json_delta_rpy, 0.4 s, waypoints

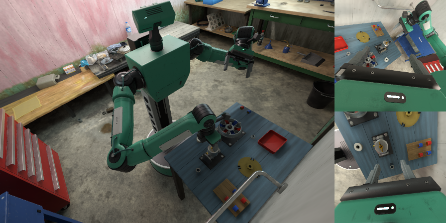R 564 -112 224, 9 14 -99, 99 -13 7, 56. L 438 202 401, 42 -75 -51, -67 -64 39, 110. Base. Camera 812 -440 885, -60 34 -72, 60 79 -14

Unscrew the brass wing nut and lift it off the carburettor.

{"right": {"position": {"x": -12.1, "y": 49.0, "z": -48.2}, "rotation": {"roll": -7.4, "pitch": 4.6, "yaw": 5.8}}, "left": {"position": {"x": -0.1, "y": 0.8, "z": 0.0}}}
